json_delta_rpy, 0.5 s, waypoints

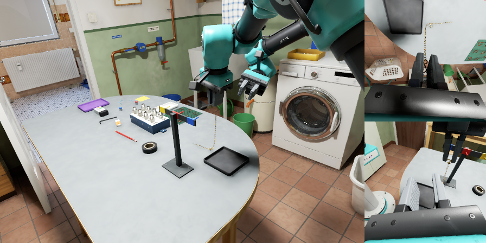R 633 -150 225, -28 95 -16, 89 32 32, 26. L 662 -25 229, 14 -10 -99, 99 -6 14, 10. Camera 176 488 512, 71 -54 -45, -64 -77 -9

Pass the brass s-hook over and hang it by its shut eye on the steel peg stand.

{"right": {"position": {"x": 19.5, "y": 77.6, "z": -22.3}, "rotation": {"roll": 13.7, "pitch": 15.7, "yaw": -10.8}}, "left": {"position": {"x": -16.4, "y": 3.1, "z": 14.1}, "rotation": {"roll": -10.6, "pitch": 5.1, "yaw": 5.7}, "grip": 0.09}}
